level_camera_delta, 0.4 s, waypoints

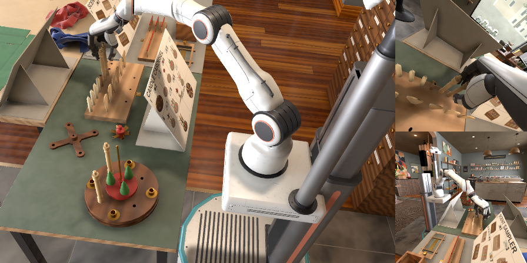R -321 929 1260, 0 100 1, -97 0 23, 32, tips 22 40 177, 33 93 178, 9 94 178, -14 57 93, -31 56 85. Base. Camera 1059, 6 74 67, 100 -9 0

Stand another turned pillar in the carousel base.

R500500500500500500480t501514499i497491499m498491498r500500500l500499499 B500500500
